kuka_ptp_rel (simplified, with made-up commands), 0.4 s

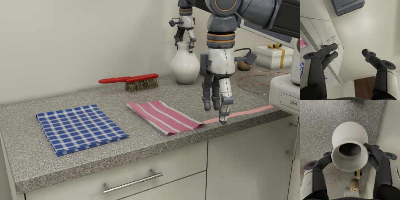R joints 83 102 227 0 -102 5, 123 -800 1077, 0 0 -100, 3 -100 0, 62, tips 0 -41 146, 12 38 146, -12 38 147. L joints -29 106 127 0 -106 -82, 513 -82 1099, 0 0 -100, 35 94 0, 60, tips 0 39 145, 12 -38 147, -12 -38 147. Torso joints 684. Camera 978 480 1390, -43 -83 -35, -88 47 -3

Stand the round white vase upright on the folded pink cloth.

R: PTP_REL {A1 -0.04, A2 0.25, A3 0.5, A4 0.00, A5 -0.25, A6 0.04}
R: GRIP(45.4)
R: SET_thumb({thumb_x 0.0, thumb_y 8.8, thumb_z -2.2})
R: SET_index({index_x 0.0, index_y -7.6, index_z -0.9})
R: SET_middle({middle_x 0.0, middle_y -7.6, middle_z -1.9})
L: GRIP(59.8)
